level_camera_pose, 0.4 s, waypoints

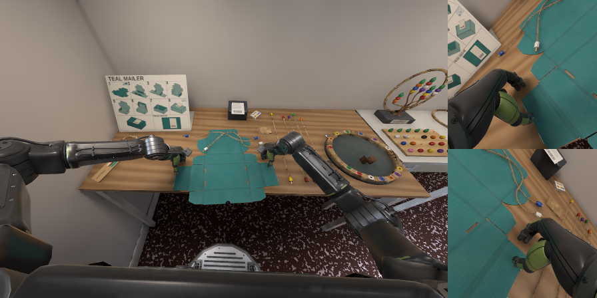R 211 600 422, 3 99 -15, -18 15 97, 37, tips 15 21 124, 24 72 125, 6 73 125, -9 41 66, -21 39 59. L -203 579 383, 0 99 -15, -8 -15 -99, 60, tips 15 -10 124, 24 -85 126, 6 -84 125, -10 -40 66, -21 -39 60. Base. Head 2 50. Camera 1418, 0 77 64, 100 0 0
R553650356503599485482515597037t500500500i500500500m500500500r500500500l500500500 L449645346500599485492485401060t500500500i500500500m500500500r500500500l500500500 B500500500 E500500

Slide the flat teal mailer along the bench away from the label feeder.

R553652355503599484482516597038i500502501 L449651346500599485492485401053t500497500i500502500m500502500r500499500l500500499
